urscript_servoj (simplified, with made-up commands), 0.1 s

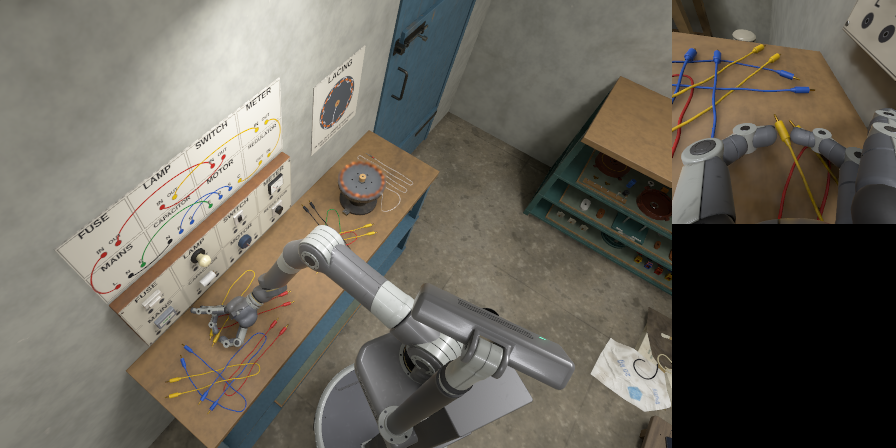R joints -28 73 7 89 -72 -57 115, 447 532 839, -21 83 -52, 93 33 15, 16, tips 0 -21 158, 30 119 162, 0 18 160, -30 119 162. Torso joints 885. Base. Camera -116 444 2381, 46 -26 -85, -39 -92 7
servoj([-0.4938, 1.2801, 0.1294, 1.5591, -1.2530, -0.9882, 1.9989])
rq_move(228)
set_thumb([0.000, -0.021, 0.158])
set_index([0.030, 0.119, 0.162])
set_middle([0.000, 0.018, 0.160])
set_ring([-0.030, 0.119, 0.162])
set_torso([0.885])
set_base([0.000, 0.000, 0.0000])

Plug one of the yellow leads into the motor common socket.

servoj([-0.4935, 1.2896, 0.1308, 1.5540, -1.2465, -0.9856, 1.9896])
set_index([0.030, 0.122, 0.159])
set_middle([0.000, 0.019, 0.160])
set_ring([-0.030, 0.125, 0.157])
set_base([0.000, 0.000, 0.0002])
